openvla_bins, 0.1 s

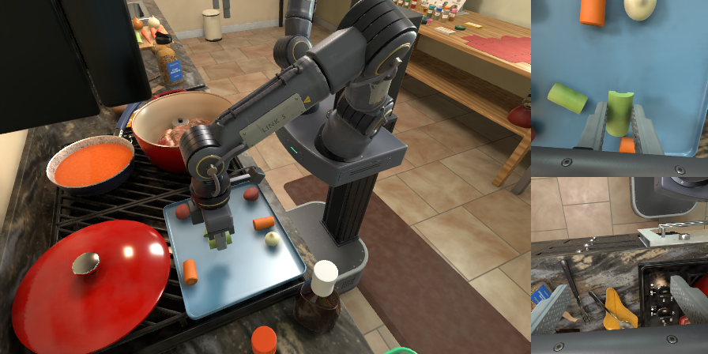R -148 -562 1007, 0 73 68, 40 63 -67, 110. L -95 125 623, 0 73 68, 34 64 -69, 26. Base. Camera 575, 0 -73 -68

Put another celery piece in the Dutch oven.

128 128 128 128 128 128 255 124 111 133 128 128 128 50 128 128 128
